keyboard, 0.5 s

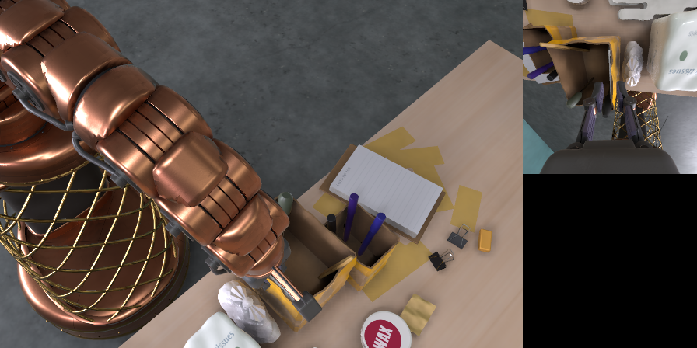R 13 697 257, 15 98 14, -71 21 -67, 22. Camera 889, 0 85 52, 100 0 0

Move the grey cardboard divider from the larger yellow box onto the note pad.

> d3 f24 w4 x4
